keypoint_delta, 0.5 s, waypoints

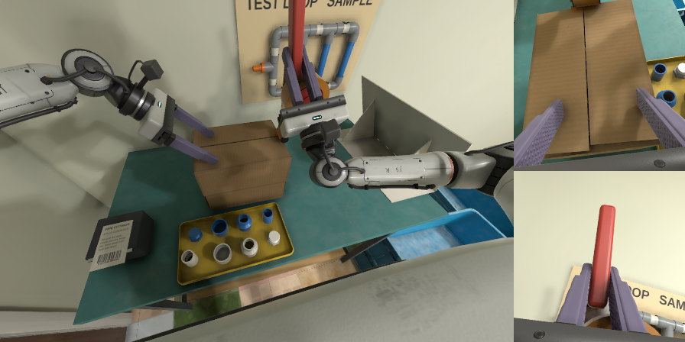R 78 119 423, -24 -57 78, 97 -13 20, 22. L -129 317 359, 61 77 17, 25 2 -97, 99. Base. Head -14 50. Camera 1338, 0 77 64, 100 0 0

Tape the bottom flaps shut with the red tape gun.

R461502493502507502458507493 L501516498497504498495500507 B500500500
